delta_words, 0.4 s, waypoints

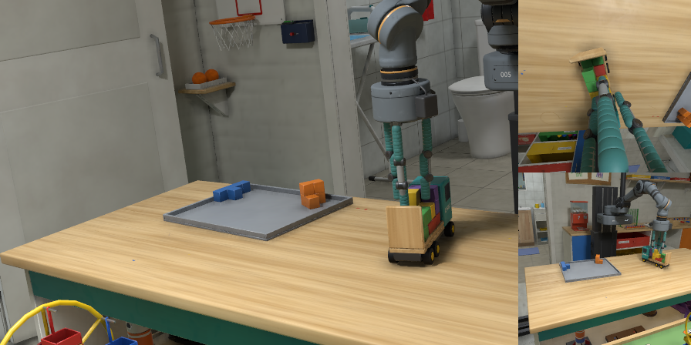R 213 425 1470, 0 100 1, -100 0 -7, 42. Base. Camera 533, -3 23 97, 99 12 0

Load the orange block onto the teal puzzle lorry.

R up 28 tipaway 0
